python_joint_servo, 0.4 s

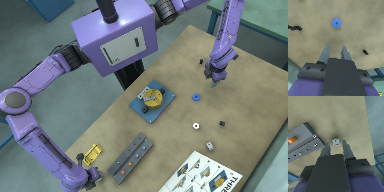R joints 126 42 17 86 -36 -60 25, 536 -398 45, 0 0 -100, 7 -100 0, 42. L joints 151 70 24 126 -53 -89 -28, 400 309 132, 0 0 -100, -99 15 0, 40. Torso joints 785. Base. Camera 678 -68 898, -44 6 -90, 43 89 -15
right.servo_j([2.199, 0.740, 0.303, 1.498, -0.627, -1.054, 0.432])
right.gripper.move(0.042)
left.servo_j([2.630, 1.219, 0.424, 2.208, -0.931, -1.548, -0.496])
left.gripper.move(0.040)
torso.move(0.785)
base.move(0.000, 0.000, 0.000)

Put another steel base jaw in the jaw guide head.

right.servo_j([2.149, 0.730, 0.308, 1.480, -0.638, -1.012, 0.418])
left.servo_j([2.631, 1.221, 0.423, 2.208, -0.933, -1.549, -0.496])
